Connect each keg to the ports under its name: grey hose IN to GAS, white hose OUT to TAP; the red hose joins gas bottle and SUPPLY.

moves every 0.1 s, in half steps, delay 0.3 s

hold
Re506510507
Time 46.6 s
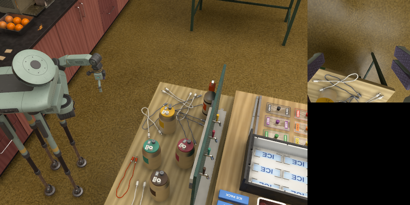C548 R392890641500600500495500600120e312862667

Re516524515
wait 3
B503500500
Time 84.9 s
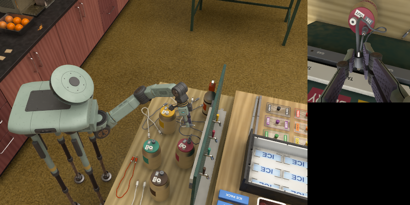C548 R540864520520596482522514597016e474858579

R517534483
R508514495501500498500
R503504499
hold
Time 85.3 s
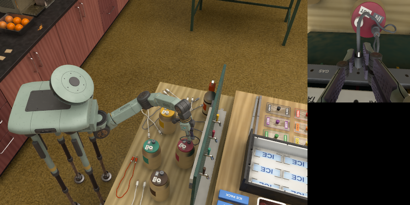C548 R543876511519597489531505595016e477862574

hold
hold
R504500500498500499500
R510500497499500497500
R516500498499500497500
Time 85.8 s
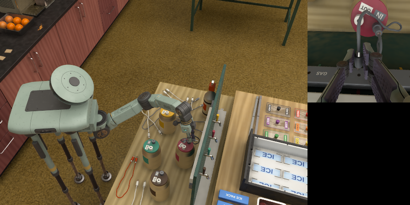C548 R544877510520597489531504595016e478862574

R519498496499500497500
R519500494
R515500495
R510500495
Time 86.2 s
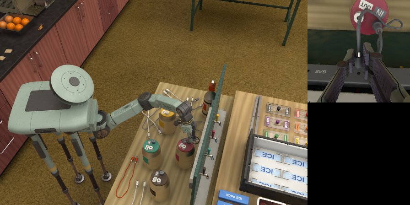C548 R547877510521597488531505595016e478862572

R508500497
R505500498
R504500500
hold
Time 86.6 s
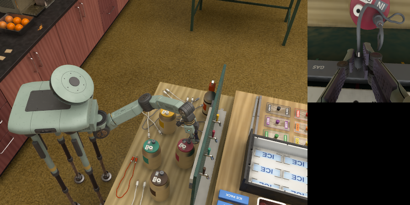C548 R550877509522597488531505595016e479862570

hold
R507500498499500497500
R510500497
R515502495500500496500
R520502493
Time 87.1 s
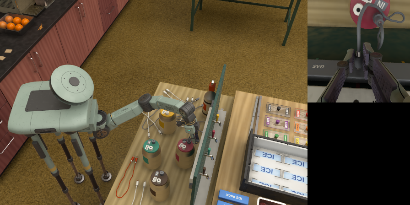C548 R550877509521597488531505595016e479862569

R520500493498498495500
R522502493
R523502491497500492500
R524502492
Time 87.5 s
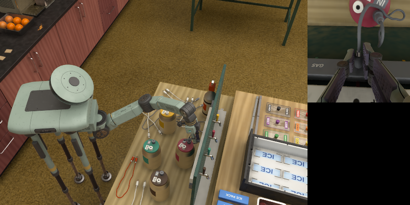C548 R551877508521597488532504595016e479862567

hold
hold
hold
R505500498500498496500
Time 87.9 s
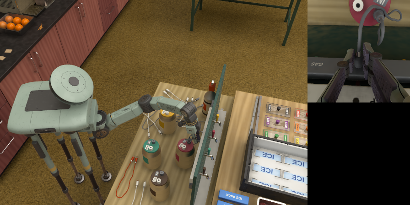C548 R552877508522597488532505595015e479862567

R497500501498500499500
R496500500500500500500
hold
hold
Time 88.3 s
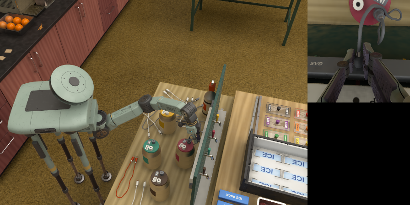C548 R552877508522597488531505595015e479862567

R498500499500500500518
R501500498
hold
hold
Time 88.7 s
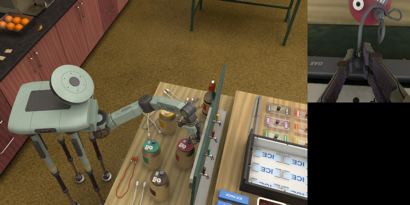C548 R552877508523597488531504595018e479862568

R497492501
R493482502
R490474505
R490472505
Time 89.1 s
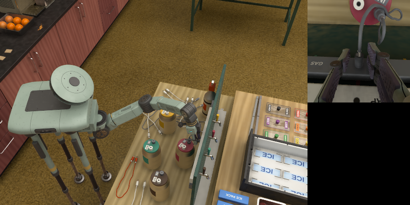C548 R552877508523597488531504595034e479861567

R492476505
R495484502
R497492501
hold
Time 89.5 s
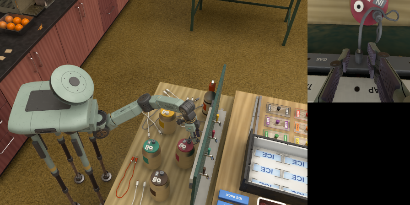C548 R550871509523597488531504595034e478859567

hold
hold
R496488500500486500500
R489478500497472501500
R480476501496464500500
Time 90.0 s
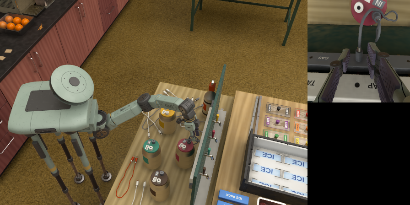C548 R550870509523597488531504595034e477858566

R478484502495460502500
R482490502495466502500
R487496499496476500500
R494500500498488499500
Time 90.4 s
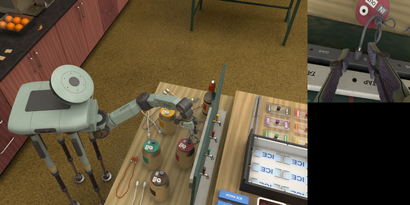C548 R546866509524597491506507600034e476855567

R497500501
hold
hold
B499501500
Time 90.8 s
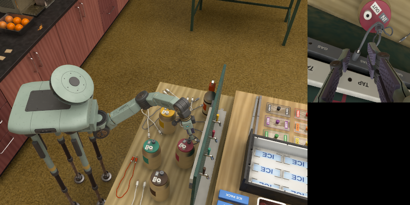C548 R544865509525596492495509599034e475854568

B493504500
B482509500
B469515500
B458520500
B450524500
B446526499
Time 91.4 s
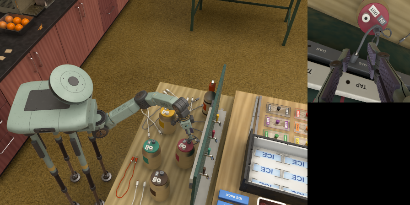C548 R539866511525597493495509599034e468854571

B447526499
B451523500
B459519500
B470515500
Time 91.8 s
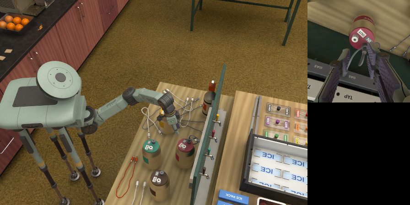C548 R517865521525596492495509599034e445854581

B481510500
hold
hold
hold
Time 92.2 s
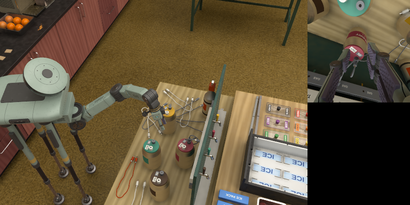C548 R500865528526596492495509599034e430854588

hold
hold
hold
R493502502497486501517
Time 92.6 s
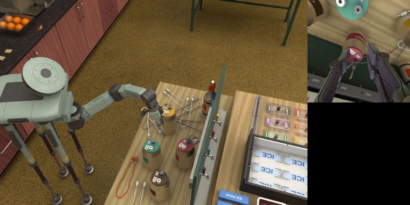C548 R500865528525596492495509599034e430854587

R482502502494470500500
R475504503492456499500
R471508504489446500500
R468514505489440500500
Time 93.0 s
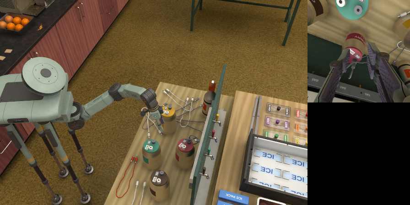C548 R498866529526596493488510599035e429854589

R469518508489440500500
R473520509491442501500
R475524510491440501500
R475526510491440501500
